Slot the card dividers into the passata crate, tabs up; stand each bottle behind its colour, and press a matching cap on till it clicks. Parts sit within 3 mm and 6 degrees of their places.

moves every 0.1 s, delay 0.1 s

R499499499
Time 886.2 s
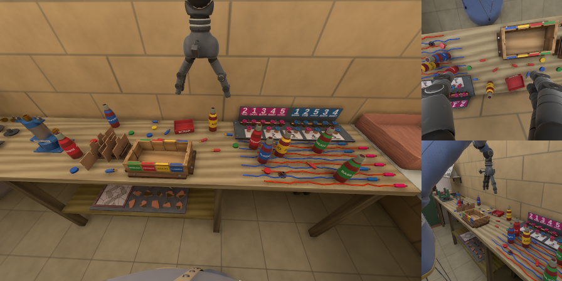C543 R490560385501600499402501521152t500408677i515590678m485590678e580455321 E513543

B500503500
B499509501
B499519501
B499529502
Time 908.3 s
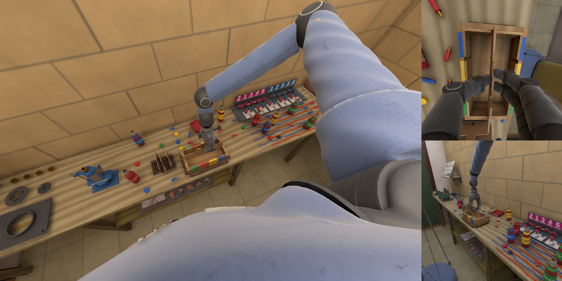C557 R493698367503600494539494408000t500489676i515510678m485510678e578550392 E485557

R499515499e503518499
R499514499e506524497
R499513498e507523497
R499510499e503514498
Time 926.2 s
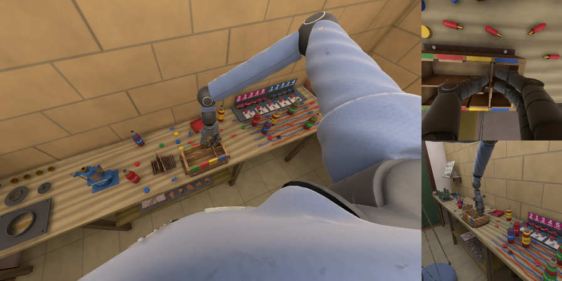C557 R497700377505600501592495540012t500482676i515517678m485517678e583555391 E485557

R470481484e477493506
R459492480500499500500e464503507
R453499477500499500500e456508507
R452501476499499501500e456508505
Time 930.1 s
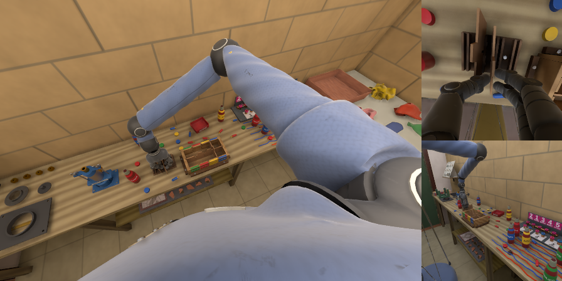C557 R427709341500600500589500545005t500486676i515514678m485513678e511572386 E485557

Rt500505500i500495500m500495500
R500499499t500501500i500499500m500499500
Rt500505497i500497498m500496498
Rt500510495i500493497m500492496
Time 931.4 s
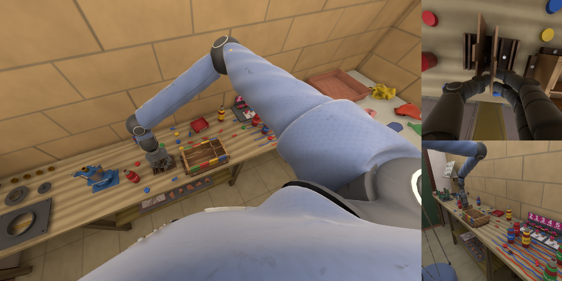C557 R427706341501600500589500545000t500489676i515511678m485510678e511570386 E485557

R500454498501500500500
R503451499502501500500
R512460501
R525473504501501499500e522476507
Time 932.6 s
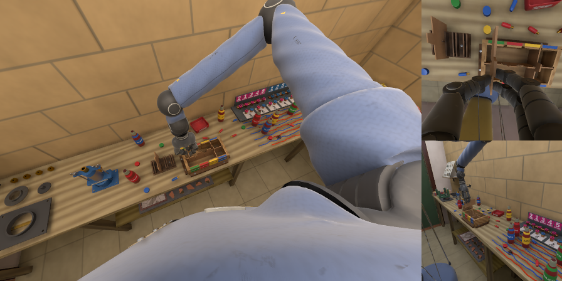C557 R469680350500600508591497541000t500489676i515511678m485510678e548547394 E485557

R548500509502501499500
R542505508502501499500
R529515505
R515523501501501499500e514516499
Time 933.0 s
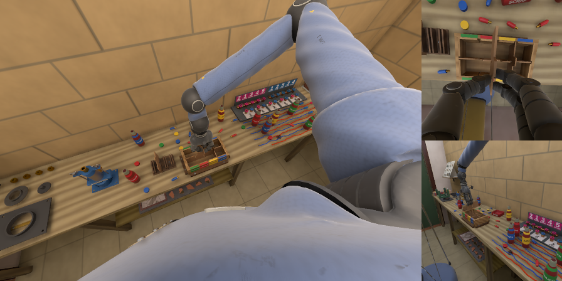C557 R488681355500599510592496540000t500489676i515511678m485510678e569546393 E485557

R504521500
R500514499
R499506499
hold
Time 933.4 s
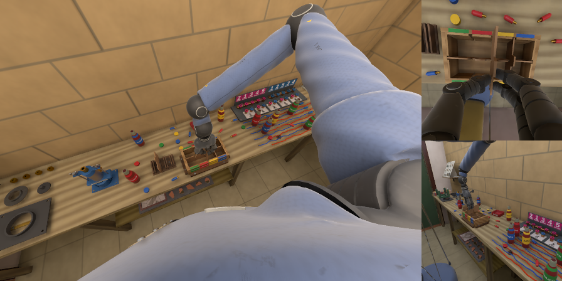C557 R490689355501599511592495539000t500489676i515511678m485510678e572552393 E485557

hold
hold
hold
hold
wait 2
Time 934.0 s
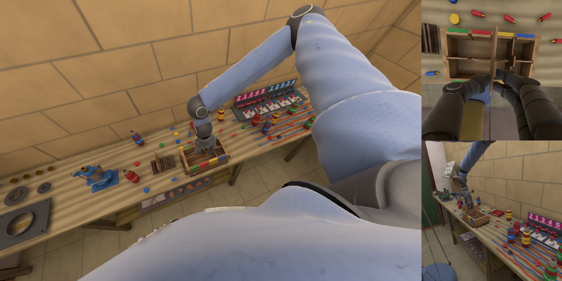C557 R490689355501599511592495539000t500489676i515511678m485510678e572552393 E485557

R498498498
hold
R499499499
hold
hold
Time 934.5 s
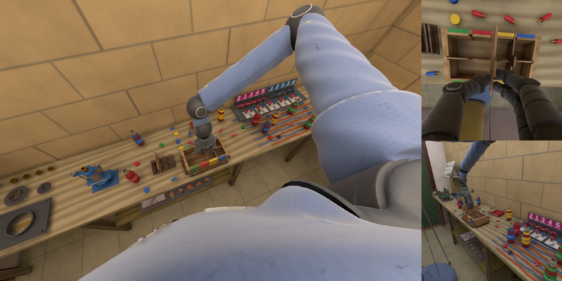C557 R490689355501599511592495539000t500489676i515511678m485510678e571552393 E485557

R499499498501500499500
R499498499502498499500
R499499499502498499500
R499502499501499499500
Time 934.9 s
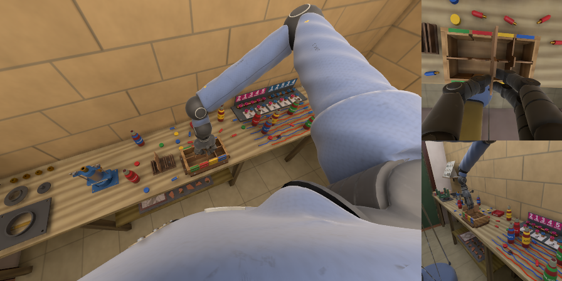C557 R490689355502599513591493541000t500489676i515511678m485510678e570552393 E485557

R499504499
R499505499
R500504497
R501503495
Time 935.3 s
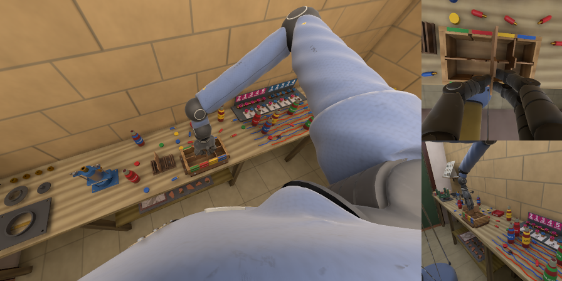C557 R490691355502599513591493541000t500489676i515511678m485510678e569553393 E485557

R501503496
R499504498498500499500
R498504501496500498500
R498503502495500498500
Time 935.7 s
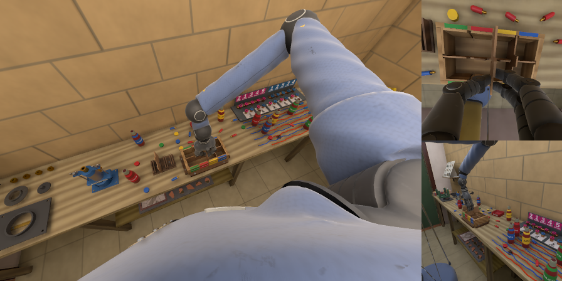C557 R490693355503599511591493541000t500489676i515511678m485510678e569555393 E485557

R498502503495500498500
R498501501
hold
hold
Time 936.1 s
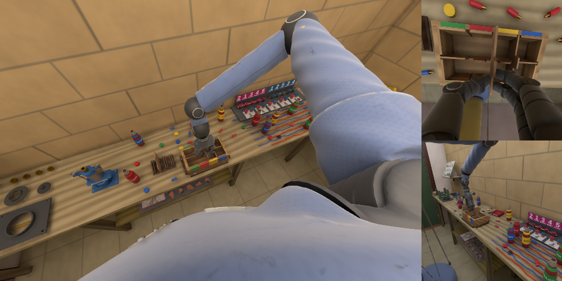C557 R490695356506600506591493541000t500489676i515511678m485510678e569556393 E485557

R499500499499500500500
R498502501t500514494i500488495m500488495
R498504501499500499500
R498506501499500499500t500515493
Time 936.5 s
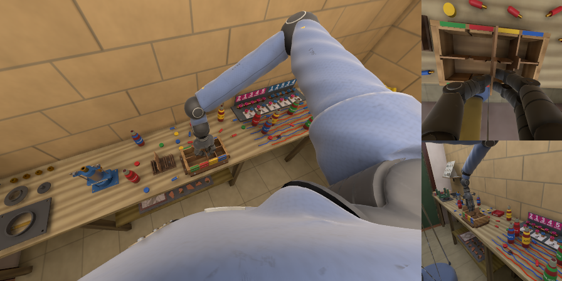C557 R490695356506600505591493541000t500489676i515511678m485510678e569556393 E485557

R499509500
R499511500
R499513499
R499514499500500500500e499509499
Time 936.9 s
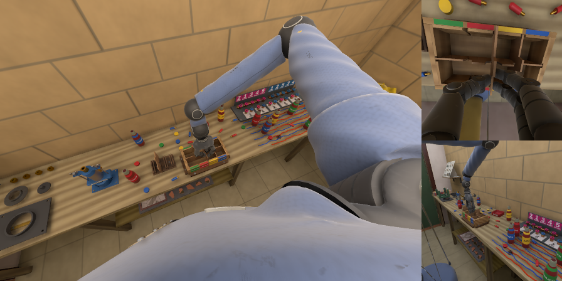C557 R489700356507600503591492542000t500489676i515511678m485510678e568559393 E485557

R499514499
R499513499
R499513499
R499512499
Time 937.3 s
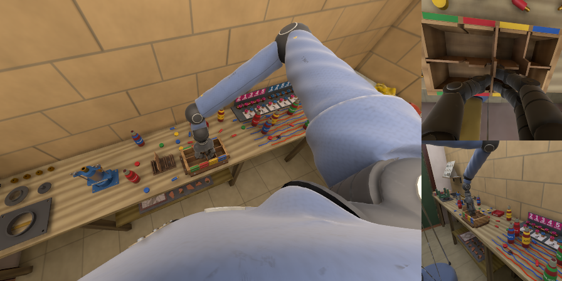C557 R489705357507600503591492542000t500490676i515511678m485510678e567563393 E485557

R499509499
R499506499
R499504499
hold
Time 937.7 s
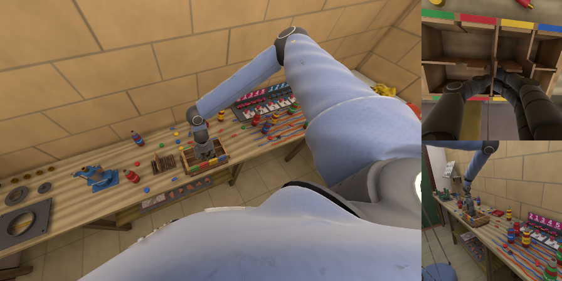C557 R489709357507600503591492542000t500490676i515511677m485510678e567566393 E485557

R499501499
R499499499
R499499499
hold
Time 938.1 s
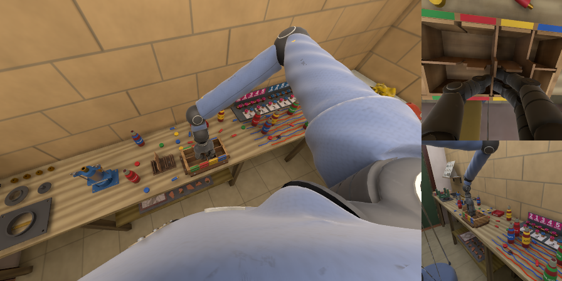C557 R489709357507600503591493542000t500490676i515511678m485510678e567566393 E485557

hold
R499498499t500507497i500493497m500493497
Rt500500499i500499500m500499500
Rt500499500i500501500m500501500
R499498499t500498500i500503500m500503500
Rt500497500i500504500m500504500
R499498499t500496500
Rm500503500
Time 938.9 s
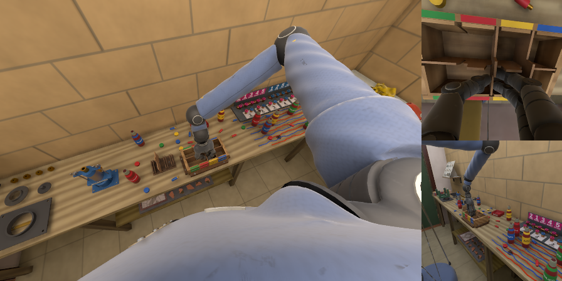C557 R489708357507600503591493542005t500487676i515514678m485513678e567566393 E485557

Rt500497500
Ri500501500
Rm500501500
R500499498
hold
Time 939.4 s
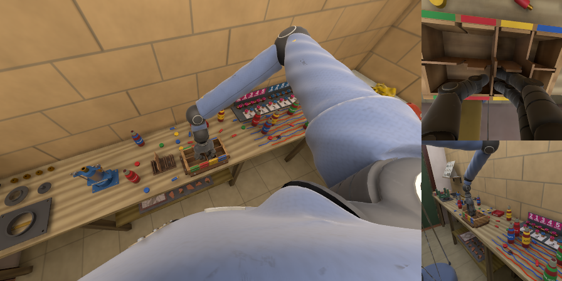C557 R489708357507600503591493542011t500483676i515516678m485516678e567566393 E485557

Rt500499501
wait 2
R500493499
R500484499
R499472499
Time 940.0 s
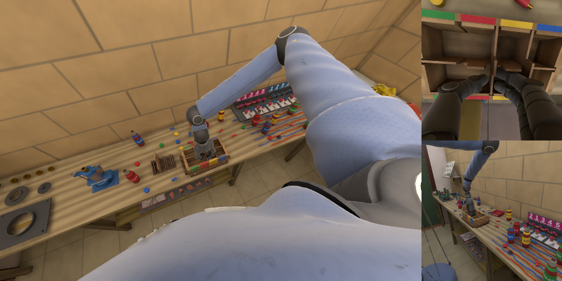C557 R490708356507600503591493542013t500482677i515516678m485517678e568565393 E485557

R496463499
R485465498499500500500e495475503
R472472499e482481504
R457486500499500501500e467492503
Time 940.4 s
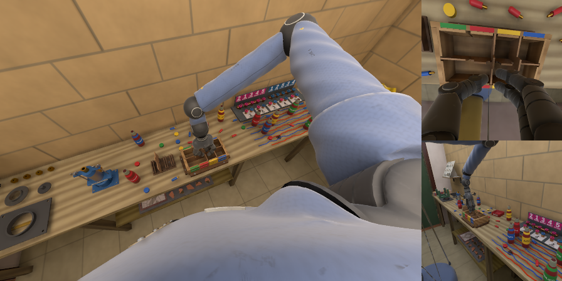C557 R489696357506600504591493541013t500482677i515517678m485517678e567556393 E485557

R447496501
R443501501
R443502500500500501500
R443500500499501502500
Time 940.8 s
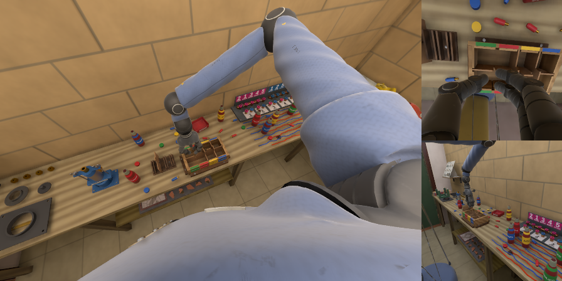C557 R467692357505600502591494542013t500482677i515517678m485517678e549555394 E485557

R444500500
R443501500500500502500
R442501500500500503500e458505493
R443501500e457505491
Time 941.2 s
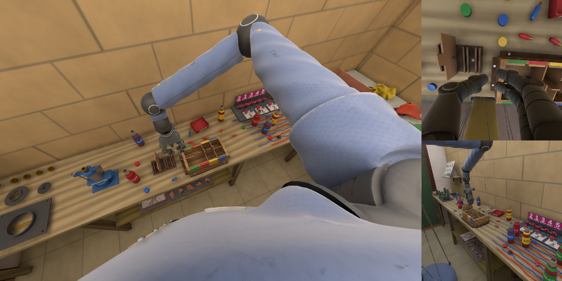C557 R443692357504600501591496541013t500482677i515517678m485517678e530558392 E485557

R445500501500500502500
R452500500
R461500500
R474500499
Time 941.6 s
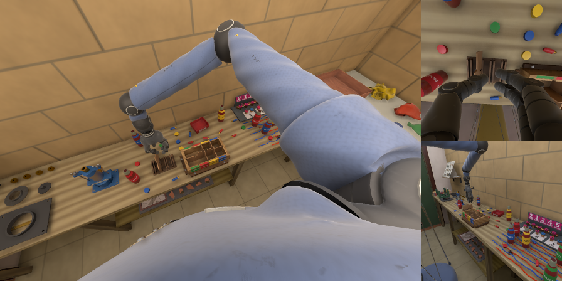C557 R420693357502600500591499541013t500482677i515517678m485517678e512560388 E485557

R484500499
R493499499
R498499499500500501500
hold
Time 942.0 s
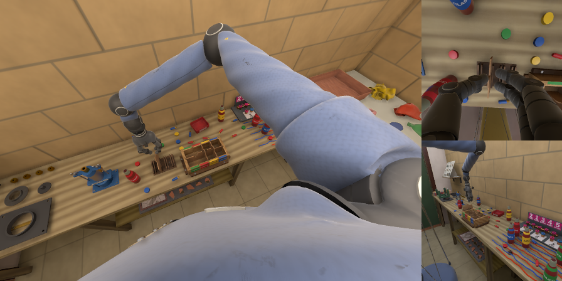C557 R412694357501600500591499541013t500482677i515517678m485517678e506561385 E485557

hold
hold
R499505499
R498512499
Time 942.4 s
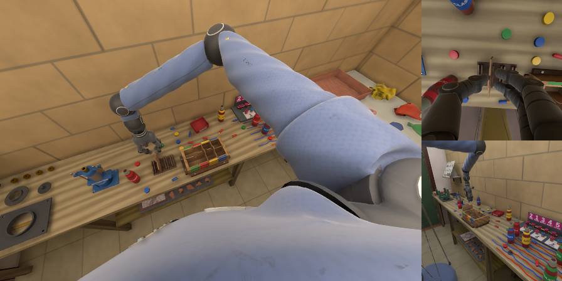C557 R412694357500600500591500541013t500482677i515517678m485517678e506562386 E485557

R497521498500501500500
R497527498
R498526498
R499519498
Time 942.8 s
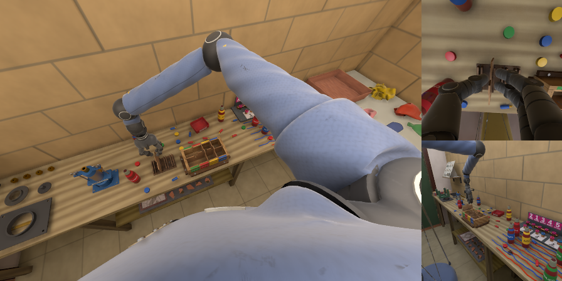C557 R412702357501600499592500540013t500482677i515517678m485517678e505568384 E485557

R499513499
R499510499
R499505499
hold
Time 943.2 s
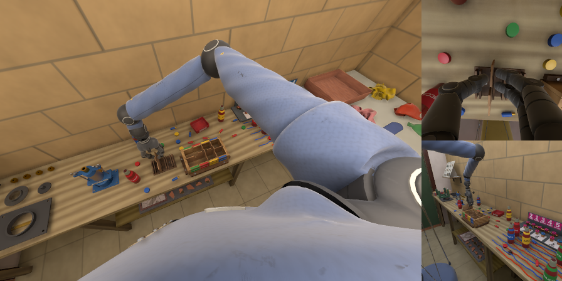C557 R411709357501600499592500540013t500482677i515517678m485517678e504572383 E485557

R500499499
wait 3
Rt500506500i500495500m500495500
hold
Rt500506500i500495500m500495500
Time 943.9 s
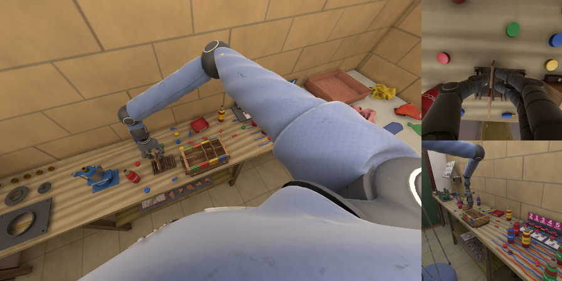C557 R411710357500600499592500540011t500483677i515516678m485516678e504573383 E485557

Rt500506500i500495500m500495500
Rt500501500i500495500m500495500
Rt500504498i500498499m500497499
Rt500509496i500494497m500494497
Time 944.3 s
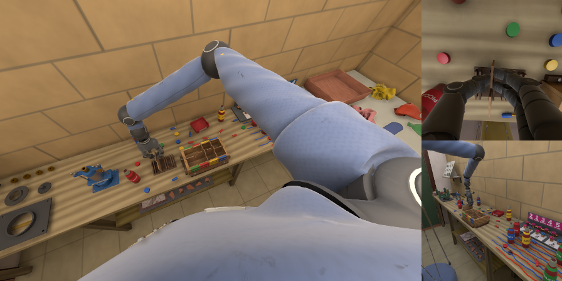C557 R411710357500600499592500540001t500488678i515511679m485511679e504572383 E485557

Rt500514493i500491495m500491495
Rt500514493i500490495m500490495
R499496498t500514493i500489495m500489495
R499490498i500489496
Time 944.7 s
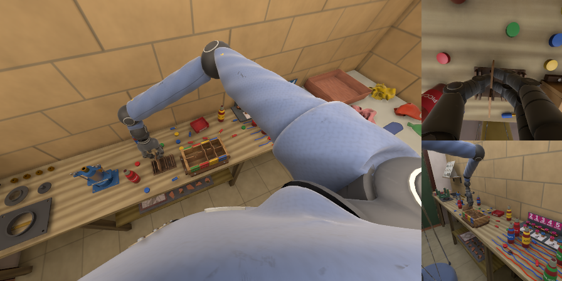C557 R411710357500600499592500540000t500489676i515511678m485511678e504573383 E485557

R499480499
R500469499
R508461500499501499500
R520460502499501498500
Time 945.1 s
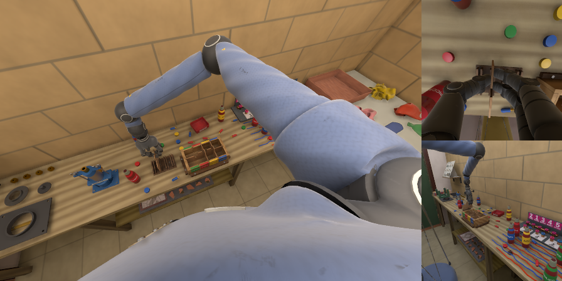C557 R411702357500600500592500540000t500490676i515511678m485511678e505568384 E485557

R534466504498500498500
R544476505498499497500
R551485507498500497500e540486511
R553491507497500497500e542489510
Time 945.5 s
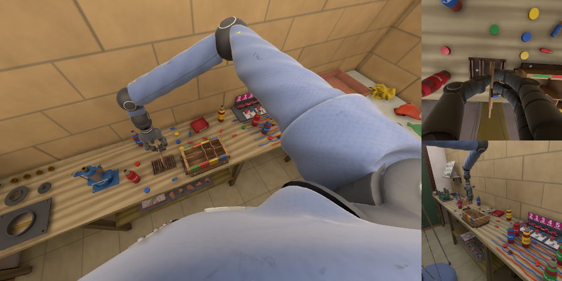C557 R424688359503600498592498540000t500490676i515511678m485511678e517558389 E485557

R553494507497500497500
R553497506497500497500
R552496507498500497500
R552497506498500497500
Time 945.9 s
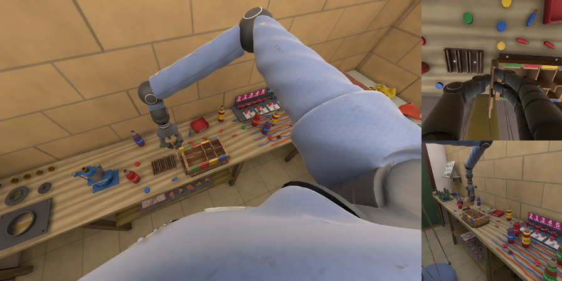C557 R447686363506600495592497540000t500490676i515511678m485511678e536554393 E485557

R545500505498500497500
R536507504
R522512503499500498500
R510512501
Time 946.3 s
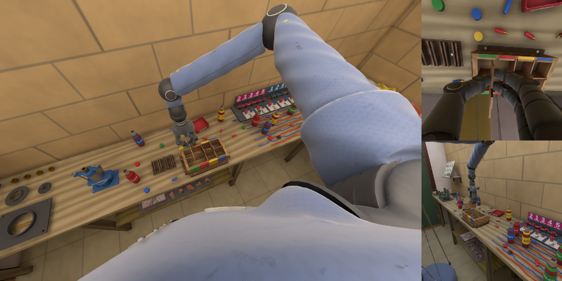C557 R466686366509599492592495540000t500490676i515511678m485511678e553553394 E485557

R502508499e498503500
hold
hold
hold
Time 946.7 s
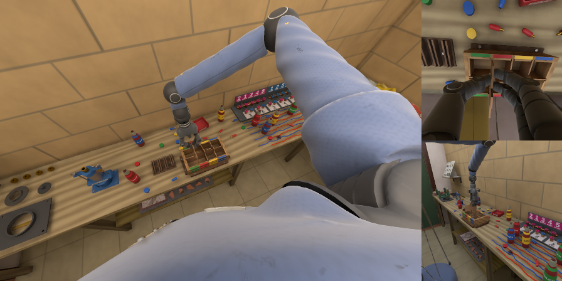C557 R469690366510599492591494540000t500490676i515511678m485511678e554554394 E485557

hold
hold
hold
hold
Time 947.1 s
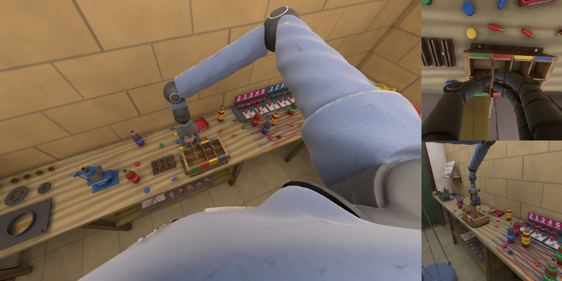C557 R469690366510599492591494540000t500490676i515511678m485511678e554554394 E485557

hold
R499499499
R499501499500499501500
R500503499500499502500
R500505499
R499505499
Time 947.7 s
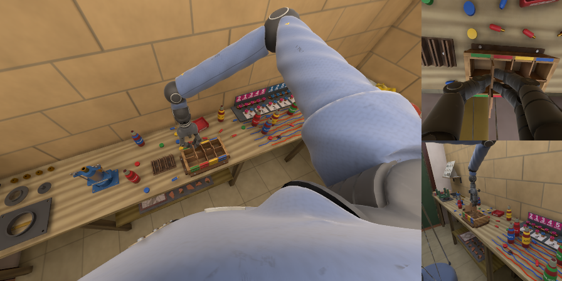C557 R469691366509599492591495541000t500490676i515511678m485511678e555555394 E485557

R498504500
R498503501t500513495i500488495
R499503500502500501500
R500503498504500502500
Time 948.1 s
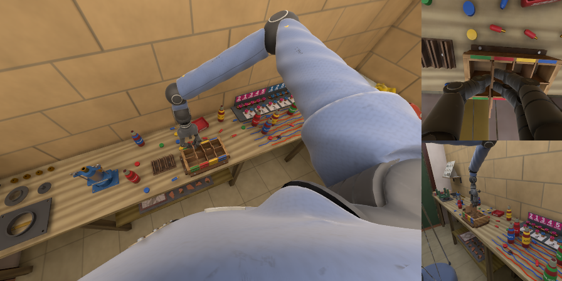C557 R469693367508599492591496541000t500490676i515511678m485511678e555556394 E485557

R501503496505500502500
R501503495505500502500
R500502496504500502500
hold
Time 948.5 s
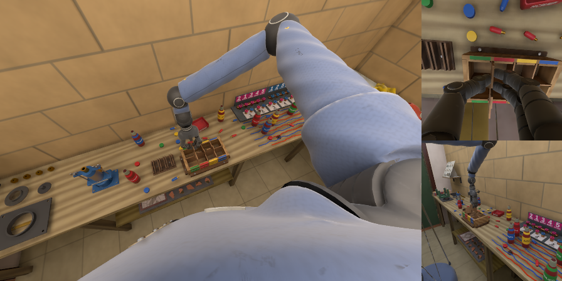C557 R469695366505600497591496541000t500490677i515511678m485511678e556557394 E485557

hold
R500501498501500500500
R500503497502500500500t500515493i500486494m500488495
R500505496m500487495
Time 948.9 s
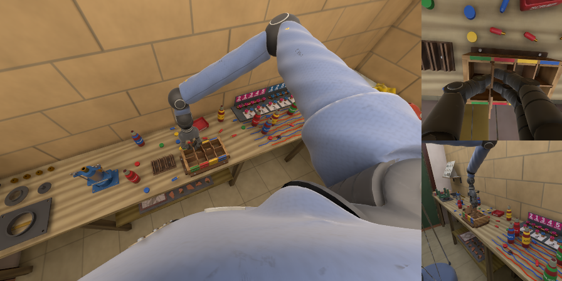C557 R469696366504600499591496541000t500490677i515511678m485511678e556558394 E485557

R500506496502500501500
R500508497
R500510498
R499513499
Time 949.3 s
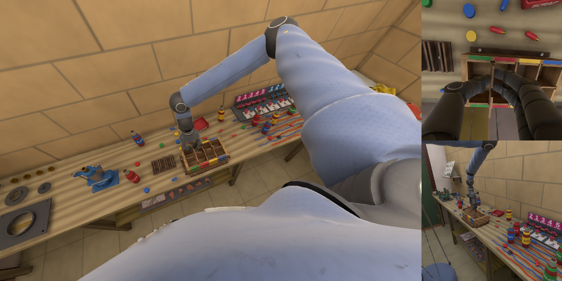C557 R470698365504600502591496540000t500490677i515511678m485511678e556560394 E485557

R499514499
R499514499
R500513499
R500512499
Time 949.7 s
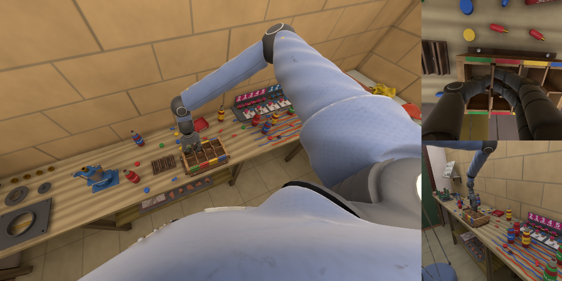C557 R470705365504600502591496540000t500490677i515511678m485510678e556564393 E485557

R500511499
R499509499
R499506499
hold
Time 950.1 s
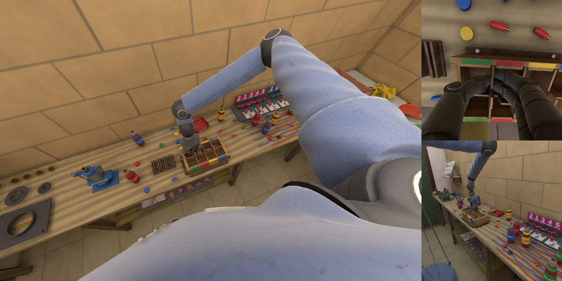C557 R470709365503600502591496540000t500490676i515511678m485510678e555568393 E485557

hold
R500503499t500516493i500487495
R500500499
hold
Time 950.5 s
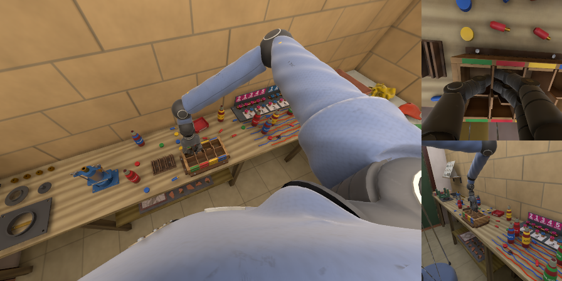C557 R469709366503600502591496540000t500490676i515511678m485510678e555568394 E485557

hold
R500500498t500512494i500490496m500490496
R500499498t500504498i500497499m500497499
Rt500499500i500501500m500501500
R499499499t500498500i500502500m500502500
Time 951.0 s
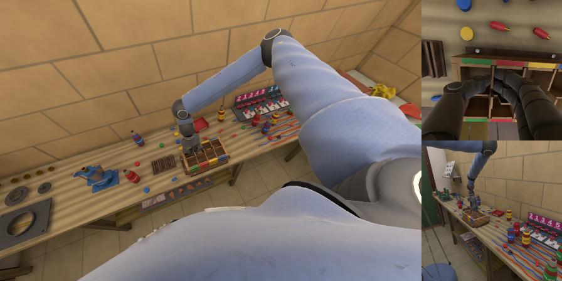C557 R470709365503600502591496540000t500490676i515511678m485511678e555568393 E485557

Rt500497500i500503500m500503500
Rt500496500i500504500m500504500
Rt500494500i500505500m500505500
Rt500496500i500503500m500503500
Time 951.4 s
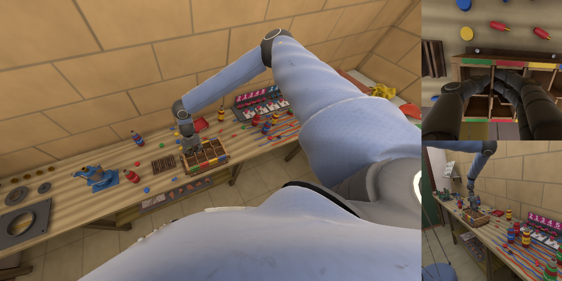C557 R470709365503600502591496540007t500485677i515515678m485515678e555568393 E485557

R499497499t500496500i500503500m500503500
R499493499t500490500i500510500m500510500
R500486499t500489500i500511500m500511500
R500475499500501499500t500491500e502482502
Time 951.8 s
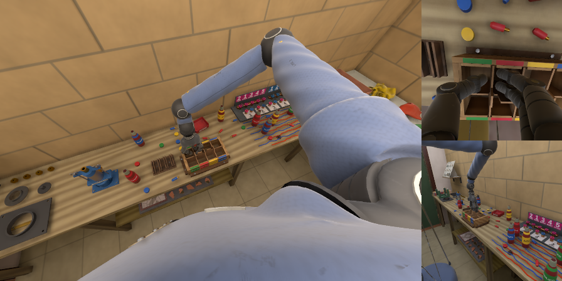C557 R470707365503600502591496540022t500477677i515522678m485521678e555567393 E485557

R500466499500502499500e503477502
R503463506500504500500e513473502
R509466516499506500500
R517475530499507500500
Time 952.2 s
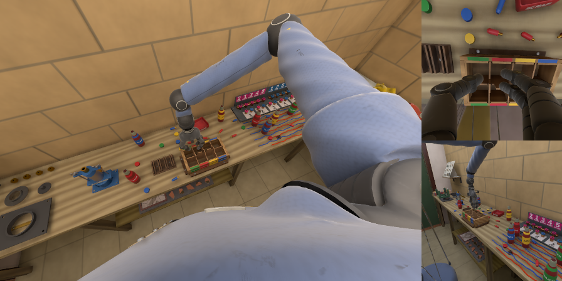C557 R471694367503600502593496537035t500470677i515528678m485528678e558557394 E485557

R523485539500508500500
R526491544500509500500
R526491545500510501500
R525491545500511501500
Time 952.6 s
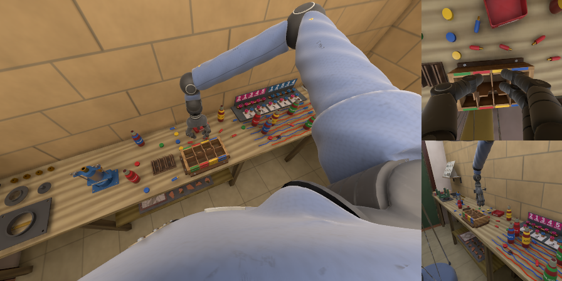C557 R480687385503600500597497525035t500470677i515528678m485528678e571551393 E485557

R525491544500511500500
R525490544500511500500
R526491544501511500500e522494495
R526491544501511501500e519494494
